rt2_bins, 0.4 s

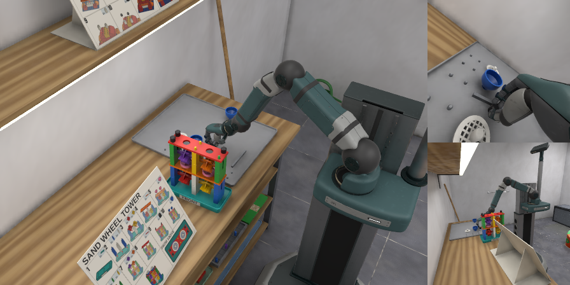R -89 -611 31, 0 -13 -99, -30 -95 12, 12, tips 15 32 124, 21 59 126, 4 60 125. Base. Camera 1207 85 1332, -66 -35 -66, -49 87 3

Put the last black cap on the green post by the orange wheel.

0 128 128 176 128 128 128 255 128 128 128 128 128 128 128 128 128 128 128 128
